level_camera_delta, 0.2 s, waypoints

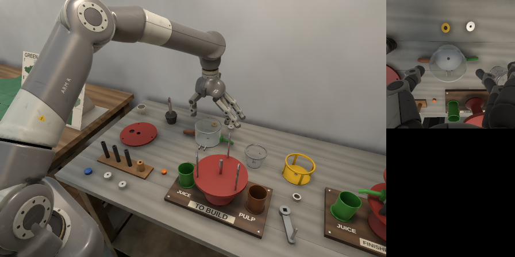R 55 534 764, 2 100 -1, 89 -2 -45, 123, tips 0 -74 176, 30 124 157, 0 72 178, -30 124 157. Base. Camera 658, -2 61 79, 100 3 0

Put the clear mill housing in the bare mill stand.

R499504499500500500501t500500500i500500500m500500500r500500500 B500500500
